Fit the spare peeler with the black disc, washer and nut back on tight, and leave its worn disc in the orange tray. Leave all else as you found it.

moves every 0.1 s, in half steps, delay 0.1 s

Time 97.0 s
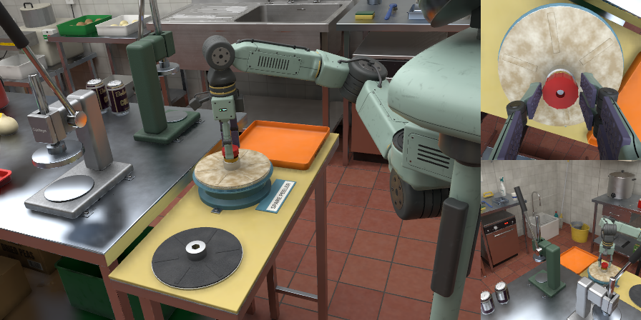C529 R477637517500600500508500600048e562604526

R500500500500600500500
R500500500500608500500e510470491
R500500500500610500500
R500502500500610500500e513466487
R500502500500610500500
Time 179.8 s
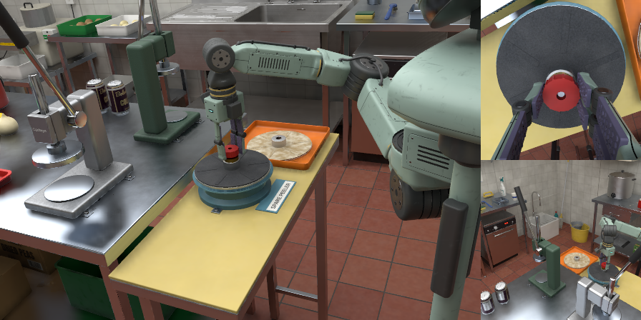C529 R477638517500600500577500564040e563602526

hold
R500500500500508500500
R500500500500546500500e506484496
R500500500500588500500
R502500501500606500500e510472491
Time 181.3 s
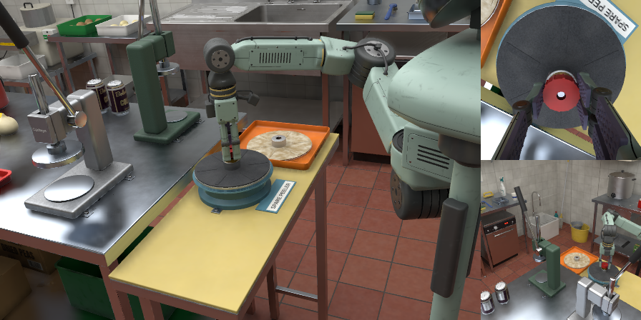C529 R477638517500600500506500400039e566593522

R501500498500610500500
R501500498500610500500e499506502
R500500500500610500500
R500500500500610500500e497506503
R500500500500612500500
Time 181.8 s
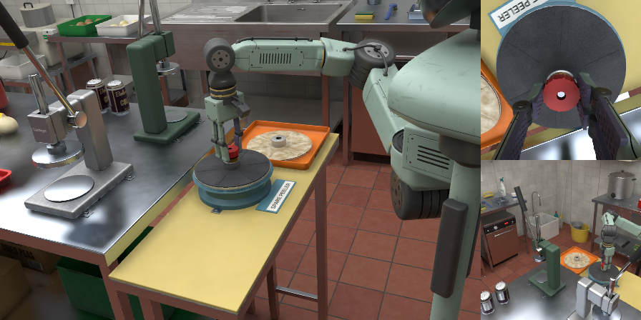C529 R477638517500600500416500445039e566593522

R500500500500610500500e500500500
R500500500500608500500e500500500
R500500500500610500500e497504501
R500500500500612500500e500502500
R500500500500612500500
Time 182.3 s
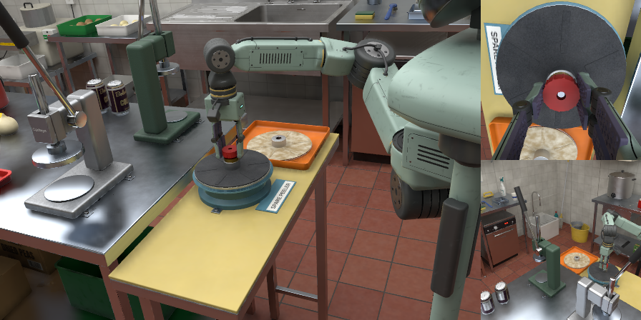C529 R477638517500600500410500544039e566593522

R500500500500602500500
R500500500500564500500
hold
hold
hold
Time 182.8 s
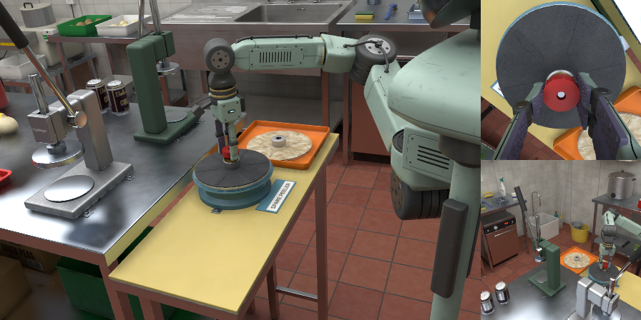C529 R477638517500600500462500592039e566590521

R500500500500500500510
R500500500500500500509
hold
hold
R500500500500476500500e499502502
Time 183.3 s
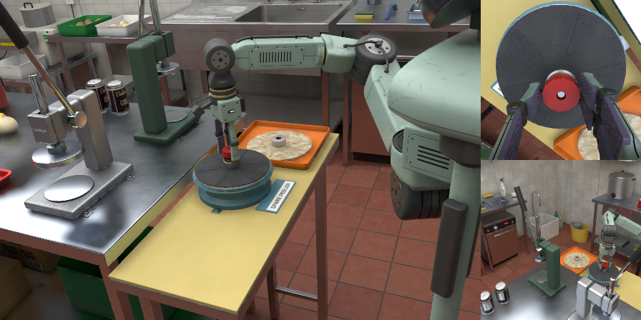C529 R477638517500600500462500592048e566590521

R500500500500430500500
R500500500500400500500e493532515
R500502500500392500500
R500500500500390500500e492530512
R500500500500388500500
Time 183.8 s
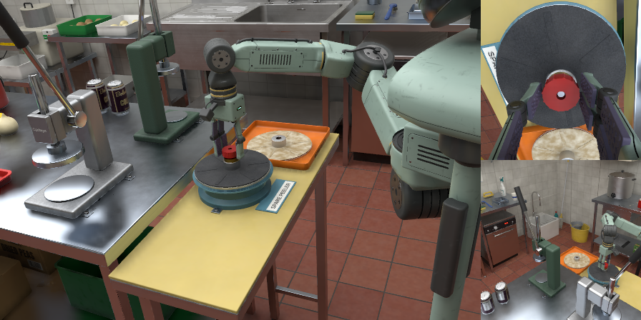C529 R477638517500600500414500551048e565596524

R500500500500392500500e490528509
R500500500501390498500e492522506
R500500500501392498500e498500499
R500500500500390500500e500500500
R500500500500390500500e500502500
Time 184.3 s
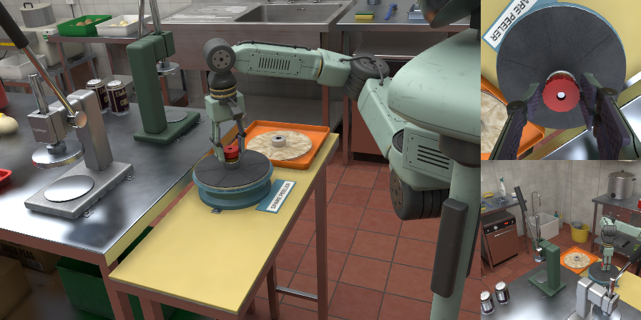C529 R477638517500600500413500451048e563602526

R500500500500388500500e501496498
R498500499500390500500
R500500500500390500500e500498500
R500502500500392500500e503494499
R500498500500392500500e499506502
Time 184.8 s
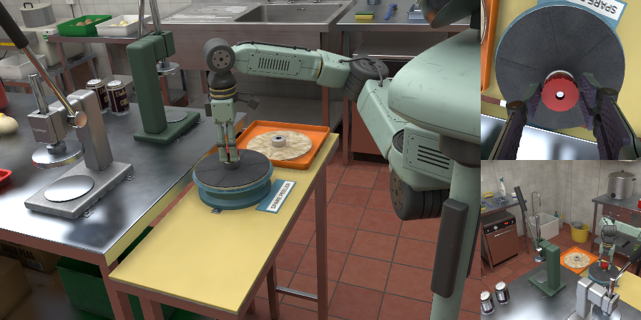C529 R477639517500600500499500400048e563602526

R500500500500390500500e503496499
R500502500500388500500e503498499
R500500500500392500500e500502500
R498500499500392500500e500500500
R500500500500390500500e499504502
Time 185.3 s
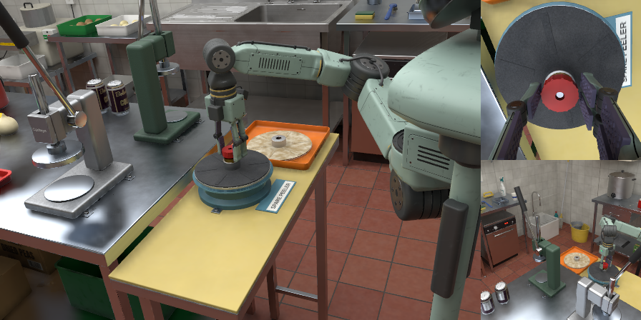C529 R477639517500600500585500448048e563602526

R500500500500388500500e503496499
R500500500499390502500e503496499
R500498500500390500500e499508502
R500500500500390500500e500498500
R500500500500390500500e500500500
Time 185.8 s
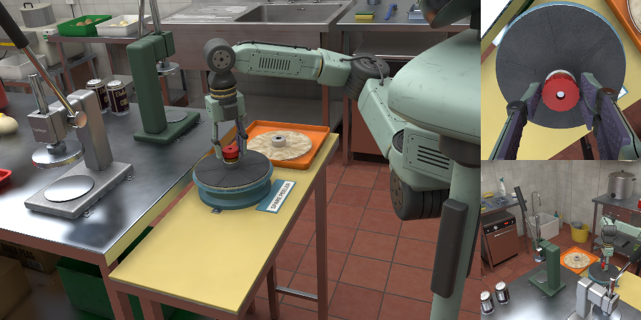C529 R477638517500600500588500547048e563603526

R500500500500414500500
R500500500500456500500
hold
hold
R500500500500502500481
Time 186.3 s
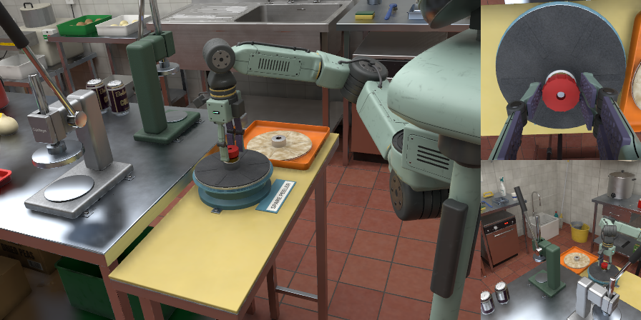C529 R477638517500600500546500589048e563604526

hold
hold
hold
hold
hold
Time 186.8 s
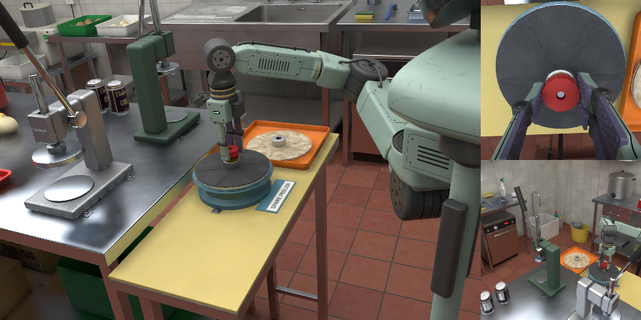C529 R477638517500600500546500589040e563604526

hold
hold
R500500500500522500500e505488497
R500500500500564500500
R500500500500592500500e509474492
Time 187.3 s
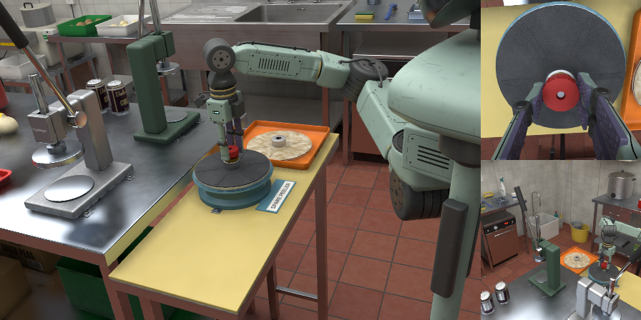C529 R477638517500600500552500585039e563603526

R500500500500602500500
R500500500500602500500e512470489
R500500500500602500500
R500500500500602500500e508470488
R500500500500600500500
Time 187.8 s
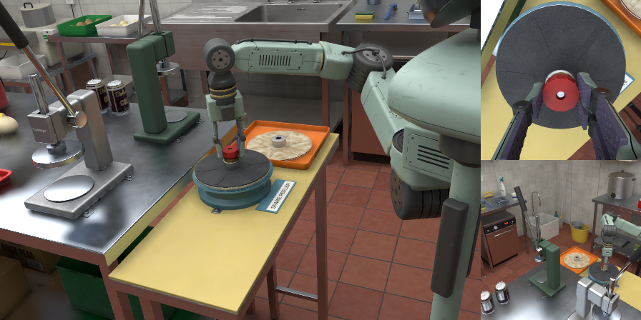C529 R477638517500600500600500509039e565596523

R500500500500602500500e503496499
R500500500500604500500
R500500500500600500500e499504502
R500500500500602500500
R500500500500602500500e497504501
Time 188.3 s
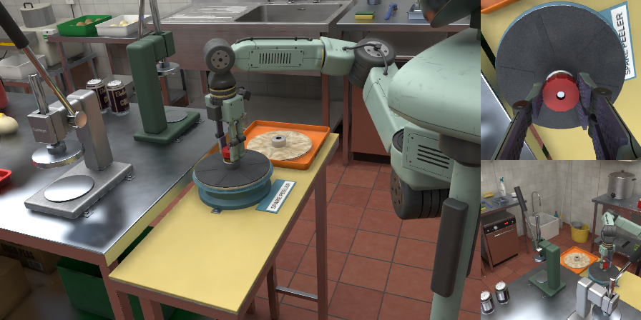C529 R477639517500600500564500424039e566593522

R500500500500602500500
R500500500500604500500e503498499
R500500500500602500500e499504502
R500500500500602500500
R500500500500602500500e499502502
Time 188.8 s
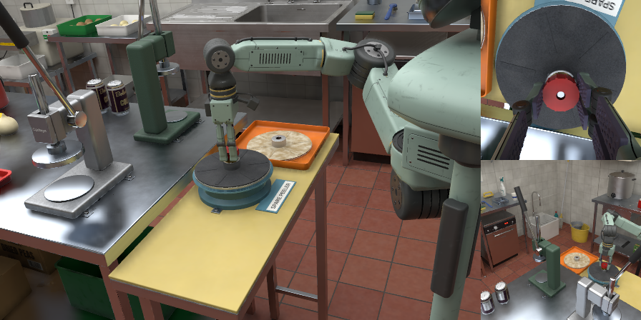C529 R477639517500600500474500403039e566593522

R500500500500600500500
R500500500500602500500e499510504
R500500500500602500500
R500500500500602500500e501494496
R500500500500598500500e500498500
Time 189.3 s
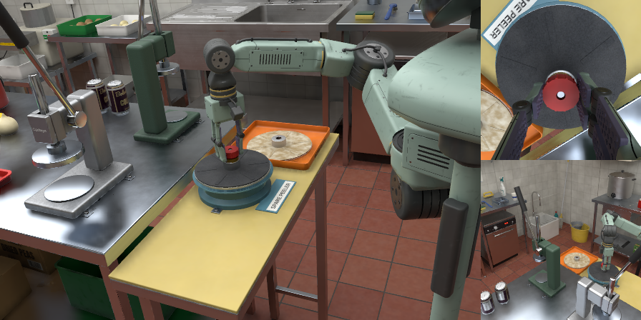C529 R477639517500600500406500467039e566594523

R500500500500596500500
R500500500500584500500e499508504
R500500500500578500500
R500500500500576500500
R500500500500570500500
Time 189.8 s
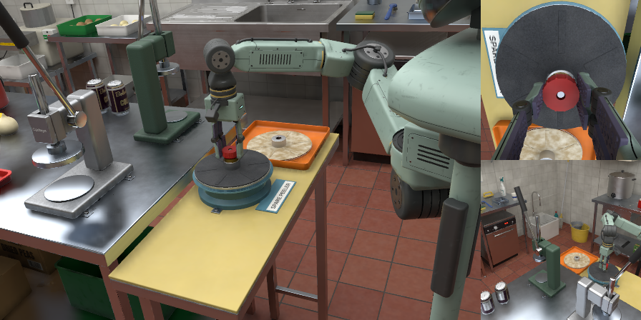C529 R477639517500600500411500546039e566594523

R500500500500554500500
R503500503500530500500
hold
hold
R500500500500502500511
